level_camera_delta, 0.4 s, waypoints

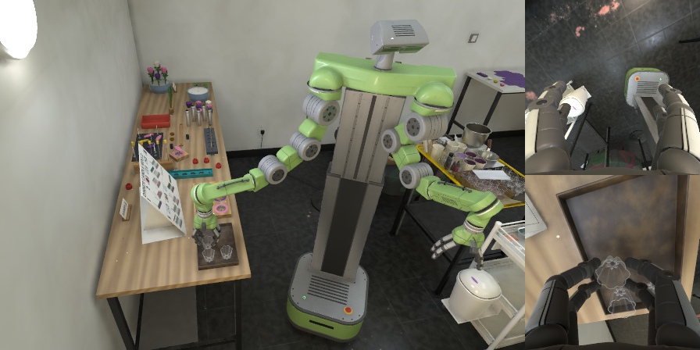R -197 1072 1002, 0 100 0, 100 0 -2, 33, tips 19 -24 147, 18 26 147, -18 25 147, -18 -25 146. L 737 934 815, 0 100 0, -95 0 31, 126, tips 18 74 147, 18 -74 147, -18 -74 147, -18 74 147. Base. Camera 1122, 2 58 81, 100 -4 0

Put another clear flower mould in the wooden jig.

R500500500500500500479t500505499i500496499m500496499r500504500 L500500500500500500500 B500500500
